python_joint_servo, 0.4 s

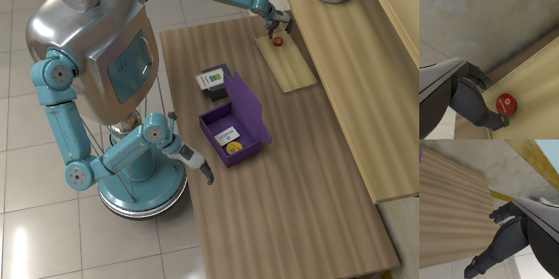R joints 39 33 -30 119 27 -98 39, 493 -212 265, 0 0 -100, 100 0 0, 96, tips 15 -12 123, 21 106 124, 4 106 125. L joints 8 50 0 69 24 -52 48, 417 643 62, 0 0 -100, -60 -80 0, 70, tips 16 -4 124, 21 -89 126, 4 -89 125. Torso joints 375. Base. Camera 902 -762 1543, -28 45 -85, 87 48 -3
right.servo_j([0.684, 0.576, -0.517, 2.074, 0.475, -1.709, 0.684])
right.gripper.move(0.096)
right.move_thumb(0.015, -0.012, 0.123)
right.move_index(0.021, 0.106, 0.124)
right.move_middle(0.004, 0.106, 0.125)
left.servo_j([0.138, 0.871, 0.006, 1.204, 0.416, -0.915, 0.835])
left.gripper.move(0.070)
left.move_thumb(0.016, -0.004, 0.124)
left.move_index(0.021, -0.089, 0.126)
left.move_middle(0.004, -0.089, 0.125)
torso.move(0.375)
base.move(0.000, 0.000, 0.000)

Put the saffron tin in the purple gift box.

left.servo_j([0.179, 0.813, -0.028, 1.099, 0.368, -0.832, 0.829])
left.gripper.move(0.060)
left.move_thumb(0.016, -0.009, 0.124)
left.move_index(0.021, -0.085, 0.126)
left.move_middle(0.004, -0.084, 0.125)
